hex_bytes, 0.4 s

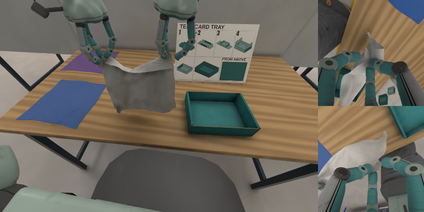R 22 165 342, -13 99 3, 37 7 -92, 16, tips 0 -6 145, 26 15 146, -8 9 146. L -173 184 365, 0 100 0, -78 0 63, 15, tips 0 5 144, 25 -15 146, -10 -7 145. Base. Head 9 49. Camera 1278, 0 75 66, 100 0 0

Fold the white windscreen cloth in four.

7CC7E37847B7847803FDE8008008008008008008008008008148696E780080E7DCFFC800800800800800800800800800800800800800800
